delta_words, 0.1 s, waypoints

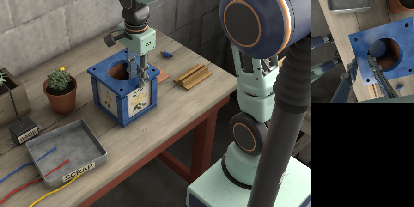R -49 862 998, 0 100 1, -69 -1 73, 30. Base. Camera 1025, 0 70 72, 100 0 0

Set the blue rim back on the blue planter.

R right 1 up 3 near 1 tipaway 0 close 29 B500500500
